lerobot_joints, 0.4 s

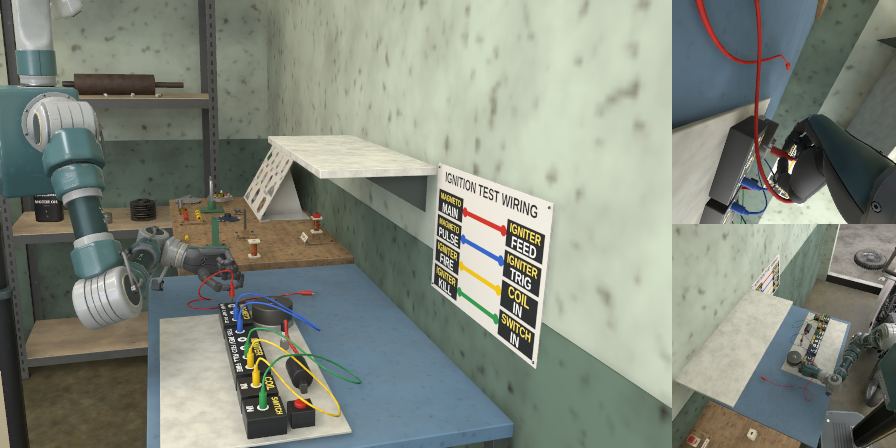R joints -1 34 -51 123 -54 -100 9, 374 -238 89, 15 -93 -33, 98 17 -4, 1, tips 18 35 106, 19 57 107, 7 45 62, -10 43 56, -22 42 51. Torso joints 756. Base. Camera -232 -1448 584, 57 78 -25, 81 -59 2
{"j1.pos": -1.5, "j2.pos": 34.4, "j3.pos": -50.5, "j4.pos": 123.3, "j5.pos": -54.0, "j6.pos": -100.5, "j7.pos": 8.9, "grip.pos": 1, "thumb_x.pos": 17.9, "thumb_y.pos": 35.2, "thumb_z.pos": 105.6, "index_x.pos": 18.9, "index_y.pos": 57.0, "index_z.pos": 107.5, "middle_x.pos": 6.7, "middle_y.pos": 45.2, "middle_z.pos": 62.4, "ring_x.pos": -10.0, "ring_y.pos": 43.0, "ring_z.pos": 55.7, "little_x.pos": -21.7, "little_y.pos": 41.7, "little_z.pos": 50.7, "t1.pos": 756.4, "forward.pos": 0.0, "left.pos": 0.0, "turn_left.pos": 0.0}

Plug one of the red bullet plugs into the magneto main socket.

{"j1.pos": -1.7, "j2.pos": 34.5, "j3.pos": -50.2, "j4.pos": 122.3, "j5.pos": -52.0, "j6.pos": -99.3, "j7.pos": 8.7, "grip.pos": 0, "thumb_x.pos": 18.7, "thumb_y.pos": 42.2, "thumb_z.pos": 102.5, "index_x.pos": 20.2, "index_y.pos": 49.2, "index_z.pos": 103.4, "middle_x.pos": 6.7, "middle_y.pos": 45.3, "middle_z.pos": 62.4, "ring_x.pos": -10.1, "ring_y.pos": 43.3, "ring_z.pos": 55.5, "little_x.pos": -21.3, "little_y.pos": 41.7, "little_z.pos": 50.6, "t1.pos": 756.4, "forward.pos": 0.0, "left.pos": 0.0, "turn_left.pos": 0.0}
